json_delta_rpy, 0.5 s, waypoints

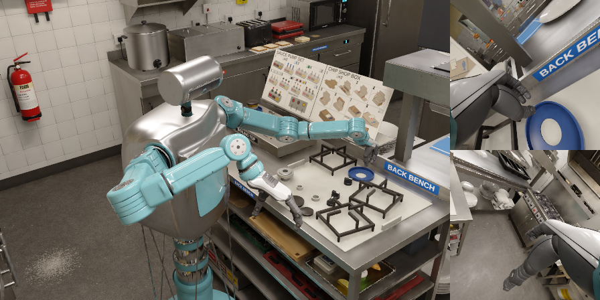R 492 -283 319, 0 0 -100, 100 0 0, 96, tips 15 -12 123, 21 106 124, 4 106 125. L 588 571 54, -1 0 -100, -35 -94 0, 18, tips 15 -31 125, 21 -63 125, 4 -64 125. Base. Camera 817 -1127 1006, -43 77 -47, 89 46 -5

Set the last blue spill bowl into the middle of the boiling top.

{"right": {"position": {"x": 0.0, "y": -0.1, "z": 0.0}}, "left": {"position": {"x": -0.4, "y": 0.0, "z": -17.5}, "rotation": {"roll": -0.3, "pitch": -0.4, "yaw": 0.0}, "thumb": {"thumb_x": -0.1, "thumb_y": 0.0, "thumb_z": 0.0}, "index": {"index_x": -0.4, "index_y": 0.0, "index_z": 0.1}, "middle": {"middle_x": 0.0, "middle_y": -0.3, "middle_z": 0.1}}}
